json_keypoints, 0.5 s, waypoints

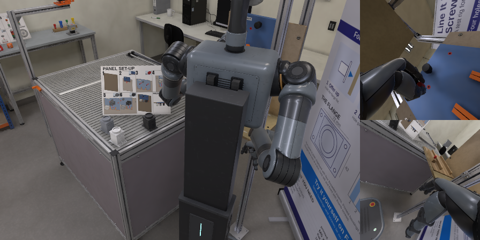R 199 -106 942, -1 -1 -100, 77 64 -1, 96, tips 17 -13 122, 29 106 123, 6 107 125, -18 107 121. L 686 108 1384, 95 -30 -7, 6 42 -91, 8, tips 16 -34 123, 24 -57 124, 6 -59 125, -14 -43 56. Base. Camera -827 -199 1854, 75 34 -57, 42 -91 0
{"right": {"points": [200.2, -104.5, 1061.8, 154.6, -142.9, 942.6, 243.6, -68.6, 941.0], "thumb": [16.9, -12.7, 121.9], "index": [29.1, 106.0, 123.5], "middle": [5.6, 107.0, 124.6], "ring": [-18.0, 106.8, 121.1]}, "left": {"points": [572.1, 143.5, 1393.3, 687.1, 113.4, 1371.9, 685.5, 101.9, 1397.0], "thumb": [16.4, -33.8, 123.2], "index": [24.4, -57.5, 124.4], "middle": [5.6, -58.6, 124.7], "ring": [-13.6, -42.9, 56.3]}, "base": [0.0, 0.0, 0.000]}

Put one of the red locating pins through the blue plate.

{"right": {"points": [200.3, -104.4, 1061.8, 154.6, -142.8, 942.6, 243.7, -68.5, 941.0]}, "left": {"points": [585.3, 134.0, 1395.0, 700.8, 101.2, 1385.8, 698.2, 93.1, 1403.9], "thumb": [19.0, -58.6, 113.3], "index": [23.5, -45.8, 119.7], "middle": [5.6, -45.5, 117.8], "ring": [-13.4, -42.5, 56.3]}}
